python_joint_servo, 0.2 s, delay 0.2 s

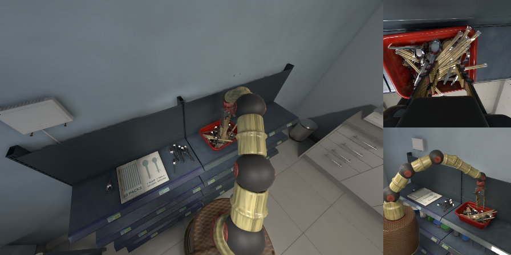R joints 18 40 19 65 -7 53 -30, 726 -254 165, 1 -10 -99, 27 -96 10, 47. Torso joints 447. Base. Camera 58 171 957, 65 -13 -75, -20 -98 0
arm.servo_j([0.316, 0.701, 0.338, 1.137, -0.117, 0.926, -0.519])
arm.gripper.move(0.047)
torso.move(0.447)
base.move(0.000, 0.000, 0.000)

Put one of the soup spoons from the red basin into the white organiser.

arm.servo_j([0.392, 0.788, 0.288, 1.037, 0.006, 1.018, -0.674])
arm.gripper.move(0.105)
